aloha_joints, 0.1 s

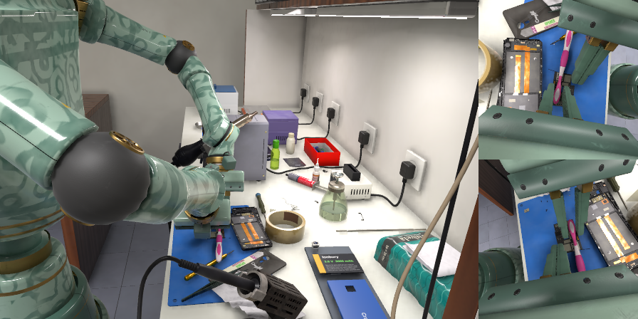R joints 66 20 -106 88 -115 35 -32, 389 49 780, -1 60 -80, 100 3 1, 0. L joints 72 35 -109 93 95 -40 -24, 421 87 781, 0 -48 -88, -100 -2 1, 17. Torso joints 357. Base. Camera 443 -660 1234, 3 93 -37, 100 -2 2
[1.263, 0.615, -1.903, 1.615, 1.665, -0.704, -0.424, 0.15, 1.155, 0.348, -1.845, 1.539, -2.003, 0.610, -0.562, 0.00, 0.357, 0.000, 0.000, 0.000]

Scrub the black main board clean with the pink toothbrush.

[1.280, 0.613, -1.908, 1.627, 1.655, -0.722, -0.391, 0.15, 1.153, 0.345, -1.846, 1.533, -2.002, 0.609, -0.564, 0.05, 0.357, 0.000, 0.000, 0.000]
